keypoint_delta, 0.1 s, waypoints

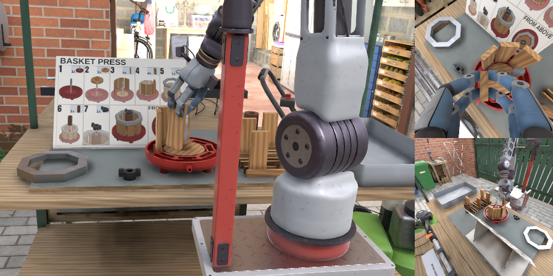R -62 273 1087, -43 86 28, 54 0 84, 7, tips 18 -11 146, 18 12 146, -18 12 146, -18 -11 145. Base. Camera 472, 2 31 95, 100 -5 0

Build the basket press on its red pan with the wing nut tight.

R484514494503499512497499500t500530481i500457469m500457469r500540472 B500501500
